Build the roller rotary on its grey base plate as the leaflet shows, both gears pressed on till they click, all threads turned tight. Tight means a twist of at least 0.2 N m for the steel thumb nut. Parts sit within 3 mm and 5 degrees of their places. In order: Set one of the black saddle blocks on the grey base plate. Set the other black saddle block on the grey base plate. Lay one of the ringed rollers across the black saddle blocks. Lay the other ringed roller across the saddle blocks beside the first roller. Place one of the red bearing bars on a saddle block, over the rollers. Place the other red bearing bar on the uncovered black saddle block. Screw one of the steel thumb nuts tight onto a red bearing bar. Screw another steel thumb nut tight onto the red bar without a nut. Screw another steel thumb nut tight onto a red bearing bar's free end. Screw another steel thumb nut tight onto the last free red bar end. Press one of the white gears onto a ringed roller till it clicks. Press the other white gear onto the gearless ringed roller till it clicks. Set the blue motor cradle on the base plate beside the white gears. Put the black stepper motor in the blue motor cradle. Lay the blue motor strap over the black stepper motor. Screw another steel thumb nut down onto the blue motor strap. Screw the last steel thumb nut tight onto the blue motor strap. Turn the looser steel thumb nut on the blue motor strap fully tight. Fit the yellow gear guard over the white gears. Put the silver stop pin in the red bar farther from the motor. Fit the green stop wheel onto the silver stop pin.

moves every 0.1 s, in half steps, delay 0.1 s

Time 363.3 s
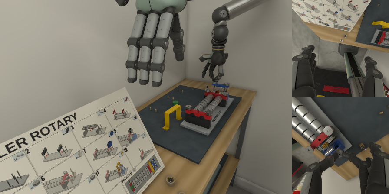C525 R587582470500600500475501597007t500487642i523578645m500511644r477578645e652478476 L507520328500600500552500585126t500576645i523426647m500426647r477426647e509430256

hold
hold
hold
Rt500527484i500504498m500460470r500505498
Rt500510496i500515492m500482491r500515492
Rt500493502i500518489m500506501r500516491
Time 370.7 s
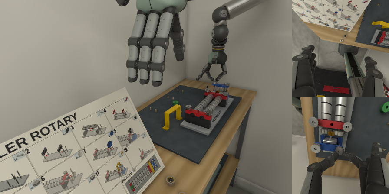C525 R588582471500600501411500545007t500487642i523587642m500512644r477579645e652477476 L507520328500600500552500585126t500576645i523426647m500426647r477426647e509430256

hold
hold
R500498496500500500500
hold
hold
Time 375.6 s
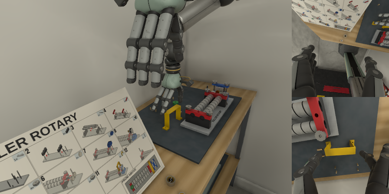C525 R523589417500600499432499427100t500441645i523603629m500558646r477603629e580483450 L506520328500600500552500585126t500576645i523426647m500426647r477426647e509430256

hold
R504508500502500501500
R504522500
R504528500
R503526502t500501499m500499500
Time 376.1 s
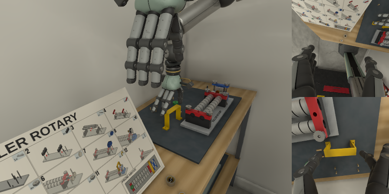C525 R523591417500600500432499427100t500441645i523603629m500558646r477603629e580484449 L506520328500600500552499585126t500576645i523426647m500426647r477426647e509430256

R502518501502502501500t500505499m500495500
Rm500494500
R503498499500500500500t500504500m500494500
Rm500495500
Rt500502500
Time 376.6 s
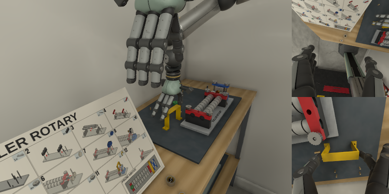C525 R523595417500600500431500427091t500445645i523603629m500553646r477603629e579487448 L506520328500600500552499585126t500576645i523426647m500426647r477426647e509430256

Rt500500501m500495501r500499501
Rt500505501i500498502m500489501r500496504
Rt500510501i500494505m500482500r500494505
R503490499t500511501i500493505r500494505
R504474500t500513500i500493505m500482499r500494505
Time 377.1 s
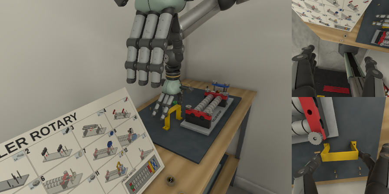C525 R523595417500600500431500427088t500445645i523601631m500550647r477600632e579487448 L506520328500600500552499585126t500576645i523426647m500426647r477426647e509430256

R509450505500506500500t500514500i500494505r500494505
R519430511500516500500i500493504m500482499r500493505
R534414521500532500500t500512500i500493504r500494504e530452539
R551404531500546500500i500493504m500481499e543436549
R570414543500556500500i500493504r500495503e560436555
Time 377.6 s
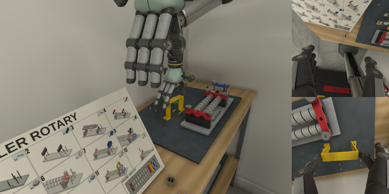C525 R527581420500600500423500437087t500446645i523589639m500550647r477590639e584479454 L506520328500600500552499585126t500576645i523426647m500426647r477426647e509430256

R587434553498562499500e575438557
R595458560498566499500t500511500i500493504m500483499r500495503e588460556
R603482562498570499500t500510500i500494503e601486554
R606494564498570499500m500484499r500497501
R605496566500570500500r500498501
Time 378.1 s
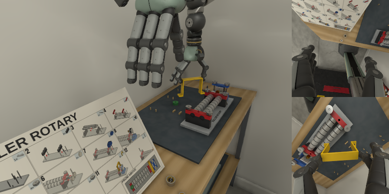C525 R549566433499600500401499490087t500446645i523580644m500550647r477585642e606466470 L507521328500600500552499585126t500576645i523426647m500426647r477426647e509430256

R606500564501566498500t500509501m500485500r500498501
R605502562501562498500t500511500m500482499r500497501
R602506560500556500500t500512501m500481499
R591512555500546500500
R570516543501532498500r500497501e575502499
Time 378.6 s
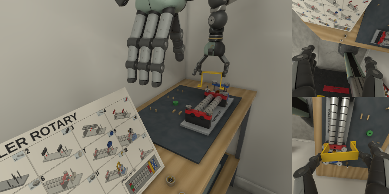C525 R579567452499600500414499552087t500445645i523578645m500550647r477580644e645469477 L507520328500600500552499585126t500576645i523426647m500426647r477426647e509430256

R543518526501518498500r500498501e539500498
R521514512500508500500t500513500
R506504501500502500500
hold
R502498497
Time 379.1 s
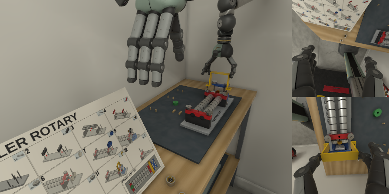C525 R588570458499600500422500562087t500446645i523578645m500550646r477578645e652469477 L506520328500600500552500585126t500576645i523426647m500426647r477426647e509430256

hold
R501500498
R501502498498502499500
R501510498
R499520497
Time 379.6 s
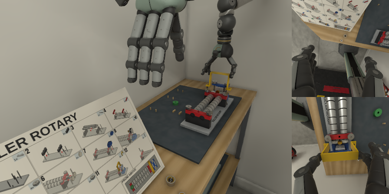C525 R588571457500600499422500563087t500446645i523578645m500550646r477578645e651470477 L507520328500600500552500585126t500576645i523426647m500426647r477426647e509430256

R502530497
R502538497
R502542497
R499540497
R499534497
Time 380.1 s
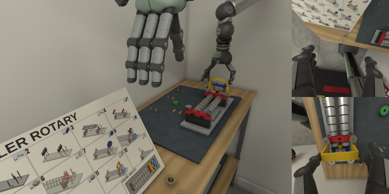C525 R588581457500600499422501563087t500446645i523578645m500550646r477578645e648474477 L507520328500600500552500585126t500576645i523426647m500426647r477426647e509430256

R501526498
R501516498
hold
hold
hold
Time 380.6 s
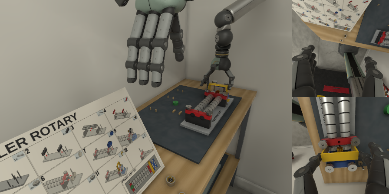C525 R587586457500600499422501563087t500446645i523578645m500550646r477578645e647476477 L507520328500600500552500585126t500576645i523426647m500426647r477426647e509430256

hold
hold
R499498497
hold
hold
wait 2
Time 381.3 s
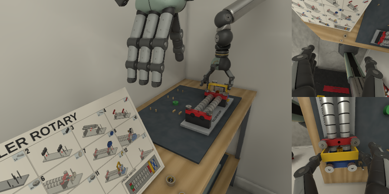C525 R587586457500600499422500563087t500446645i523578645m500550646r477578645e647476477 L507520328500600500552500585126t500576645i523426647m500426647r477426647e509430256

hold
hold
hold
hold
R503500499
R503502499
